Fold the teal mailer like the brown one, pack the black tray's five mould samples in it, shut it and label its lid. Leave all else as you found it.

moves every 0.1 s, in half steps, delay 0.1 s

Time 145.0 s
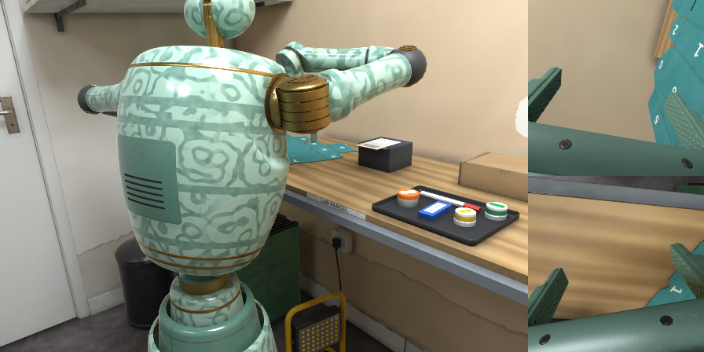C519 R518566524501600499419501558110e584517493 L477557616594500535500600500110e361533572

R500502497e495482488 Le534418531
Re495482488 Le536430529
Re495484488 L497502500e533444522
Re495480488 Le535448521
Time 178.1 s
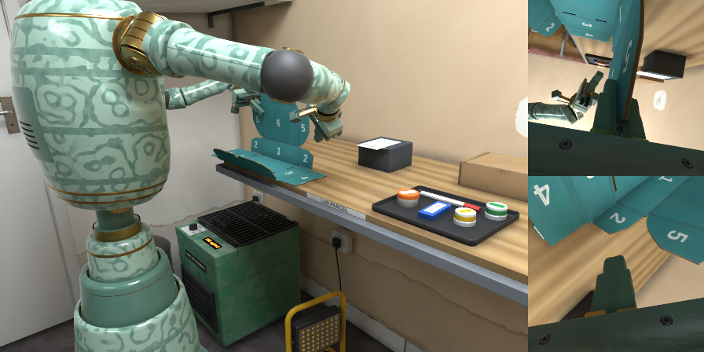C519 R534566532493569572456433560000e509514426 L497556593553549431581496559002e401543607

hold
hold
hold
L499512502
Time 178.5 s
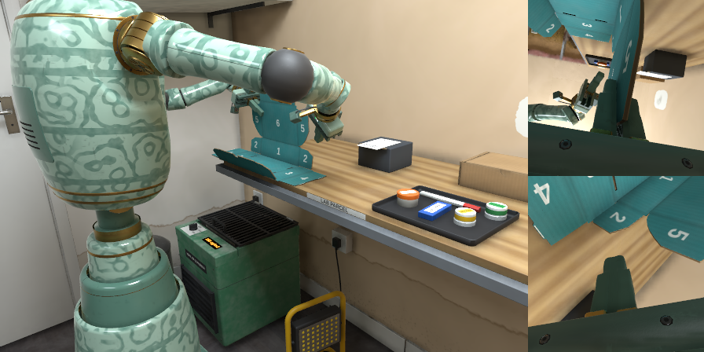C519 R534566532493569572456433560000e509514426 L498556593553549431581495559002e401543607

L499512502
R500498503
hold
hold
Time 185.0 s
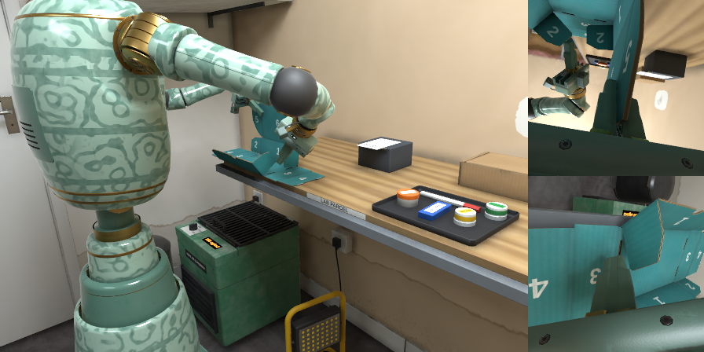C519 R506581531454579541427440533000e513523439 L498556593553549431581496559002e401543607

R515474491491444467533
R505476509492444465500
R499478523494444464539e519484559
R493480533494442464500
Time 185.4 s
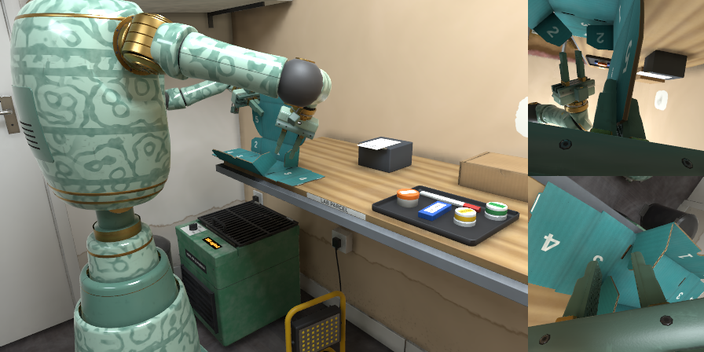C519 R508576530464591520407463501048e516519446 L498556593553549431581496559002e401543607

R491480539492442462527
R491480542491444464500
R493480541492446465518
R494482536494450469500
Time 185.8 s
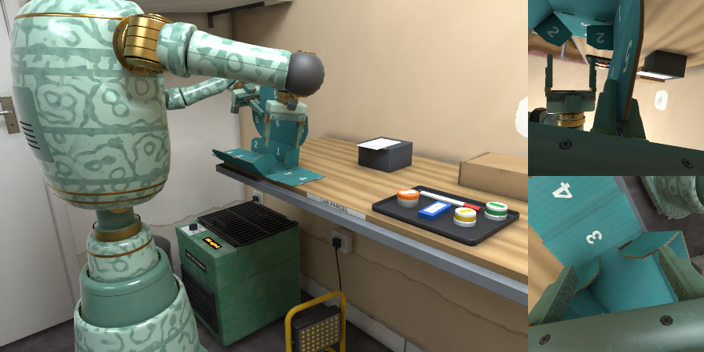C519 R507572538485599504408488462101e519516461 L498556593553549431581495559002e401543607

R494484529495460475500
R498490519497476485500
hold
hold
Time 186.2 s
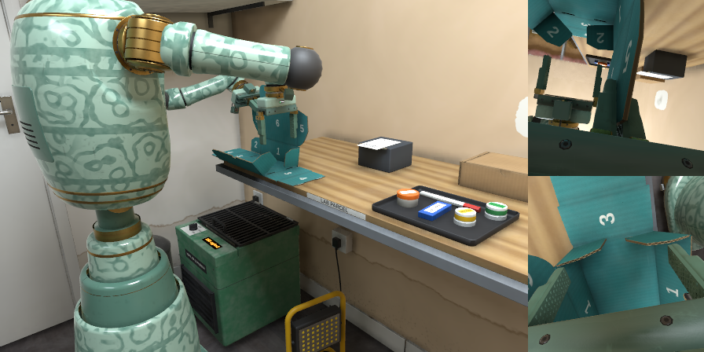C519 R506569543500600500419500441105e519514471 L498556593553549431581495559002e402543607

hold
hold
R494522498500502500505
R489542494
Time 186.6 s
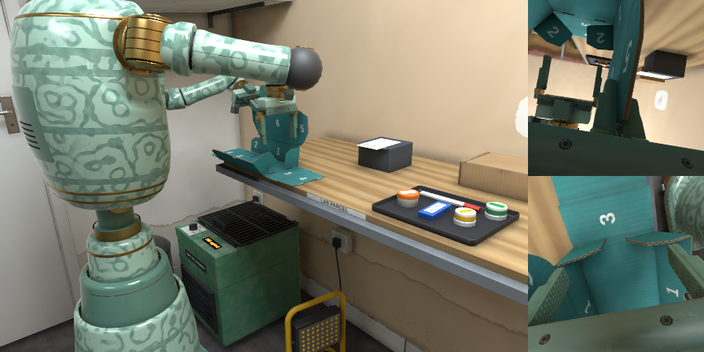C519 R506569543500600500419500441105e519514471 L498556593553549431581495559002e401543607

R491544492500502500500
R497532497
R505518504501500498500
R512512507503500497487
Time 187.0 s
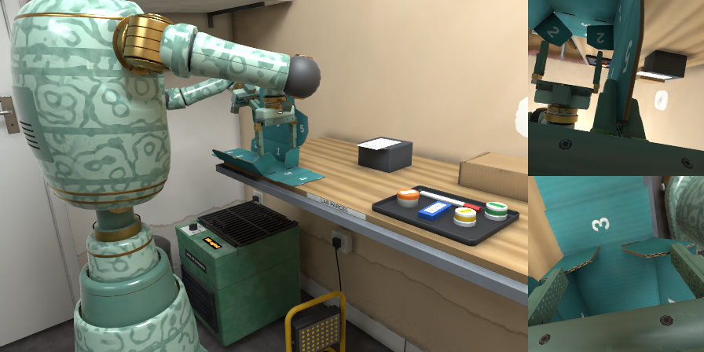C519 R504577542500600500418500442110e518519471 L497556593553549431581495559002e401543607

R518514510504500495500
R518516510502500494475
R514520509502500494500
R511520509505500494487
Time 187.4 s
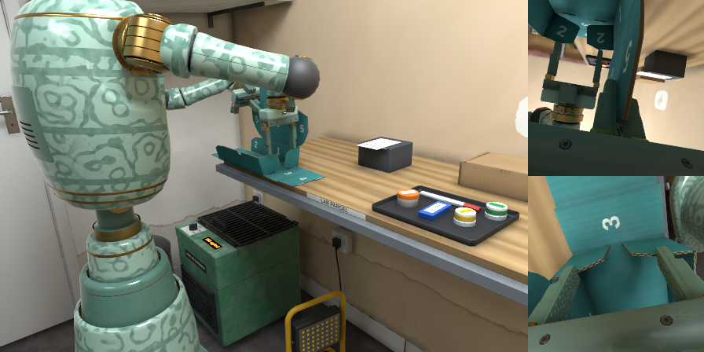C519 R507578544501600501418502442083e518519471 L498556593553549431581496559002e401543607

R508520506
R509518505503500497494
R507518504
R503516503 L502512504499498502520
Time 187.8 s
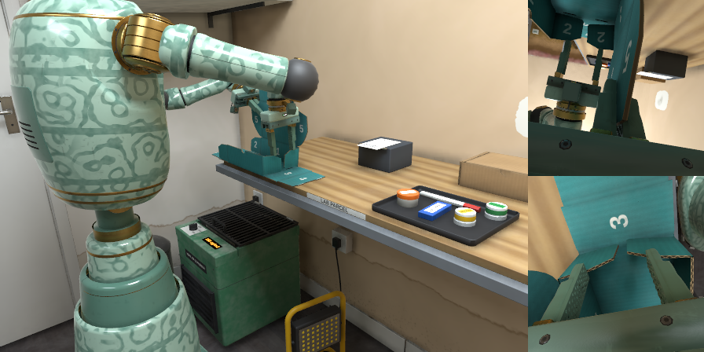C519 R509579545504600503418505442062e518520471 L497556593553549431581496558002e402543607

R499516507
R496516515497500500504 L501504506
R491516521 L484486523
R488518521499500502505 L466468547
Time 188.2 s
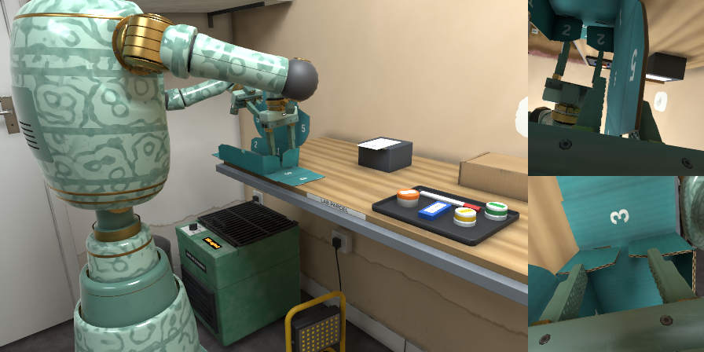C519 R508579547505600503419506442065e518520473 L497557593553549431581496559022e401543607

R489518520 L449456572
R489516514 L444456578499498504496
R492516509 L455476558492486519500
L473502532482470537497
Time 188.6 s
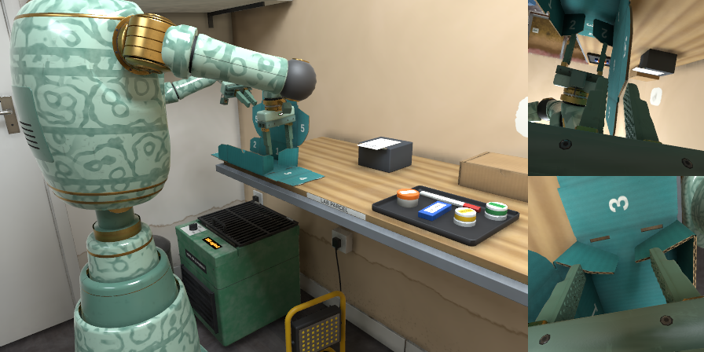C519 R506579551505600503419506442070e517521477 L486548607553550432579499561018e394539614

L483520517478462546500
L487526513476462548497
L484528513476462548500
L484530513478462546497
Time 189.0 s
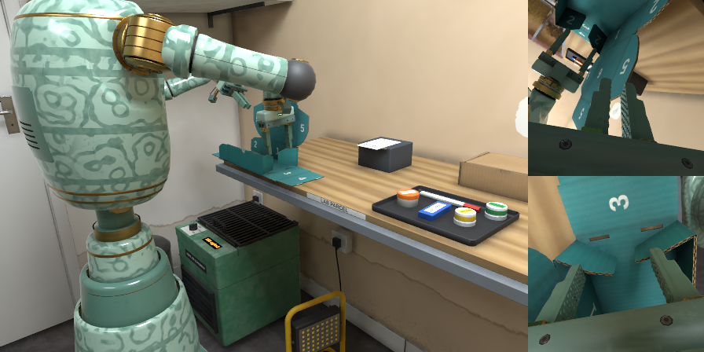C519 R506579551505600503419506442070e517521478 L482552611553557437555533576012e388537618

L484530513478462546500
L484528513478462546500e491496508
L484528513476462548500
L483528512476462548497
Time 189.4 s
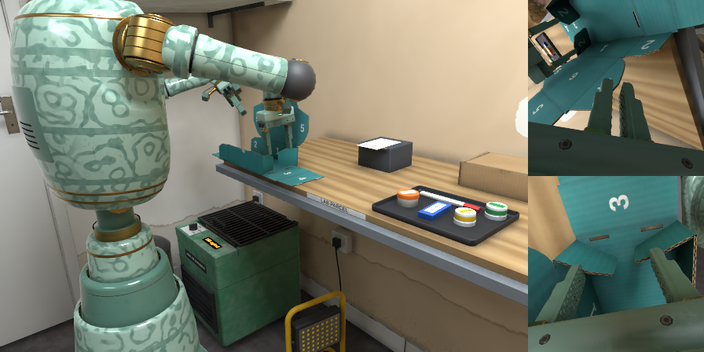C519 R506579551505600503419506442070e517521478 L478558614550564441517559579009e385536621

L483526512476462548500
L483528512478462546495
L485524511481466542500
L488520508484472536500
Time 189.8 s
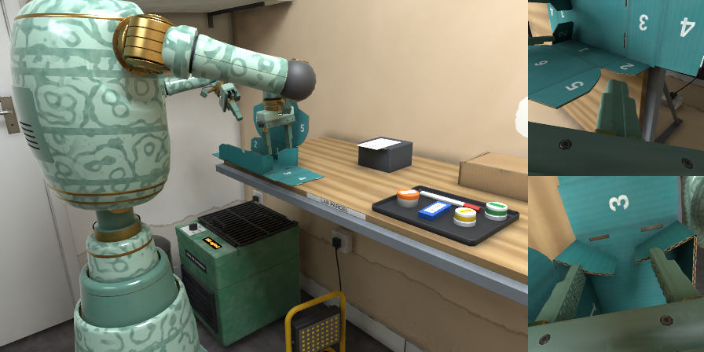C519 R506579551505600503419506442070e517521478 L475564616544569443474571566000e383533622

L493512505491484521500
hold
hold
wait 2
L502502501
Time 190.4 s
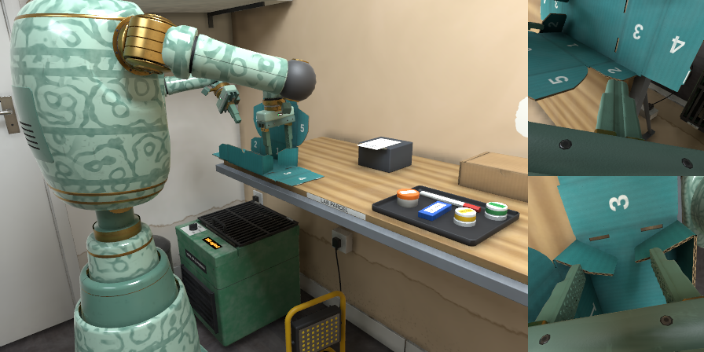C519 R506579551505600503419506442070e517521478 L474566617541571443460570559000e384532623

hold
hold
L502500501
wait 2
R496514499499502504500 L522528508505500504500
R494512498496502507500 L545558514509500508500
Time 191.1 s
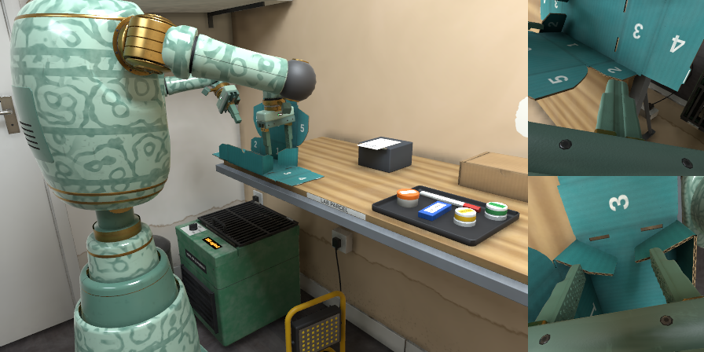C519 R506579551505600503419505442070e517521478 L474567617540571443459570559000e384532623

R494512498495500509503 L567582513512500510500
R495512496495500506500 L574588504512500507500
R495514496496500505500 L567568469491500492500
L548542441471500479500
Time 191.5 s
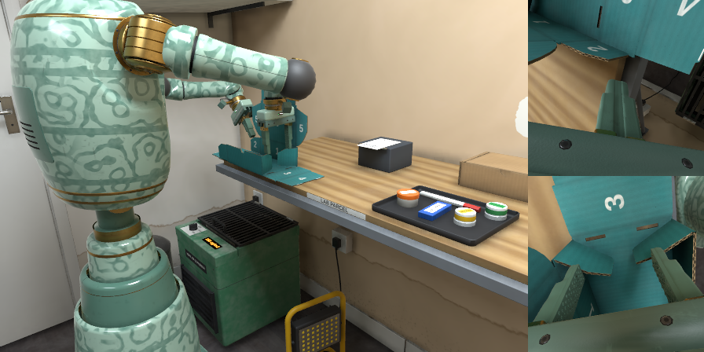C519 R505579551501600500418501442072e517520479 L488583618537576447457565563000e402532615

L503522446476498483500
L462508464
L448502463501496496500
L456500446505492494500
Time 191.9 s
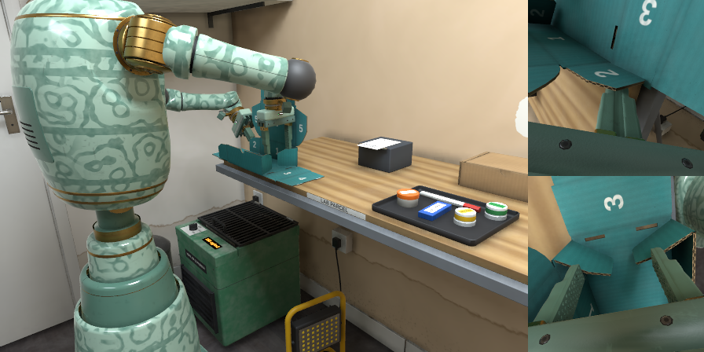C519 R505579551501600500418501442072e517520479 L486587608544565438463576553000e400539611

R498514496499500504500 L478502433507484488500
R500514497 L499502429510478485500
R500514497 L523500434512472482500
L543498442512470479500
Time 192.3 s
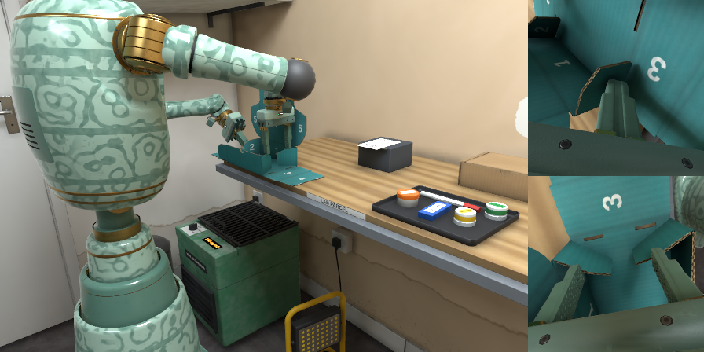C519 R505579551500600501418501442072e517521478 L484587593560564452463576554000e380551611

L553498461511474480500
L555498478510480485500
L538498492506488489500
L511500499500496497500
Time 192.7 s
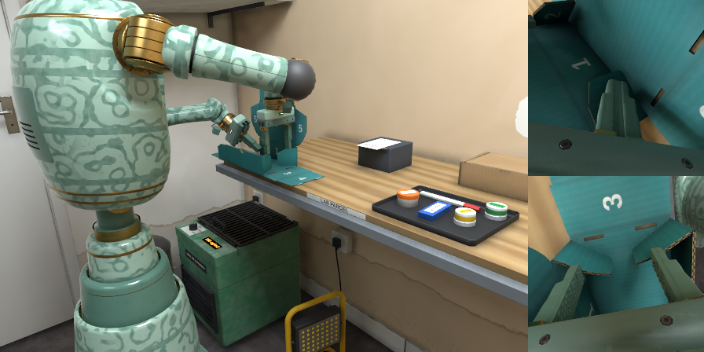C519 R505579551500600501418501442072e517521478 L493587587572559465463576553000e381555606

L473502514495512509500
L439502527489526517500
L409500545485532521500
L393494552485530521500
